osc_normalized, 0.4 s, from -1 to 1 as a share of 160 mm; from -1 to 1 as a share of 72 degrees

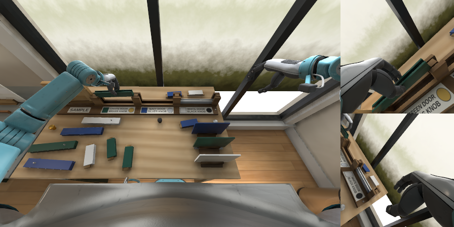R 483 -344 261, 19 7 -98, 91 37 21, 48, tips 15 15 124, 23 78 125, 6 79 126. L 585 302 119, 1 2 -100, -100 0 -1, 13, tips 16 -31 124, 24 -59 126, 7 -59 126. Base. Head 0 56. Camera 132 0 572, 56 0 -83, 0 -100 0

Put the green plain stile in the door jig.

[0.000, 0.000, 0.000, 0.000, 0.000, 0.000, -0.01, 0.000, 0.000, 0.000, 0.000, 0.000, 0.000, 0.000, 0.000, 0.000, 0.000, 0.004, -0.044, 0.012, 0.000, 0.000, 1.00, 0.000, 0.000, 0.000, 0.000, 0.000, 0.000, 0.000, 0.000, 0.000, 0.000, 0.000, 0.000, 0.000, 0.000]
